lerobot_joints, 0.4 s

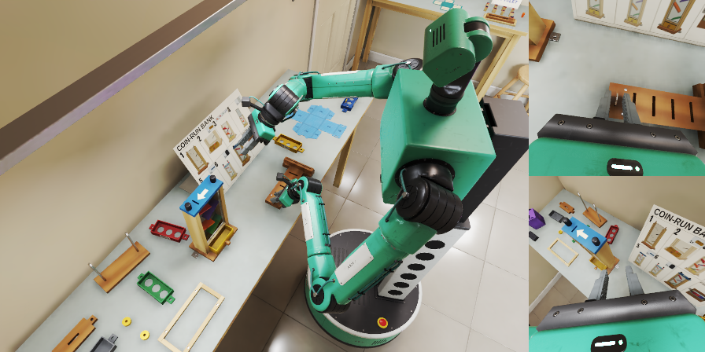R joints 66 17 -58 115 -137 99 51, 580 23 1147, 57 26 -78, 42 -91 0, 33. L joints 26 21 -71 112 -2 -77 -124, 476 -24 823, 61 -22 -76, -35 -94 0, 22. Torso joints 716. Base. Camera 365 753 1936, 12 -61 -78, -98 -19 -1
{"right_j1.pos": 65.9, "right_j2.pos": 17.3, "right_j3.pos": -58.3, "right_j4.pos": 115.5, "right_j5.pos": -137.5, "right_j6.pos": 98.7, "right_j7.pos": 51.1, "right_grip.pos": 30, "left_j1.pos": 25.7, "left_j2.pos": 20.7, "left_j3.pos": -70.6, "left_j4.pos": 112.2, "left_j5.pos": -1.6, "left_j6.pos": -76.6, "left_j7.pos": -124.4, "left_grip.pos": 20, "t1.pos": 715.9, "forward.pos": 0.0, "left.pos": 0.0, "turn_left.pos": 0.0}

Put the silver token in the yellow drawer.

{"right_j1.pos": 65.9, "right_j2.pos": 17.3, "right_j3.pos": -58.3, "right_j4.pos": 115.5, "right_j5.pos": -137.5, "right_j6.pos": 98.7, "right_j7.pos": 51.1, "right_grip.pos": 30, "left_j1.pos": 25.7, "left_j2.pos": 20.6, "left_j3.pos": -70.6, "left_j4.pos": 112.3, "left_j5.pos": -1.5, "left_j6.pos": -76.7, "left_j7.pos": -124.4, "left_grip.pos": 0, "t1.pos": 715.9, "forward.pos": 0.0, "left.pos": 0.0, "turn_left.pos": 0.0}
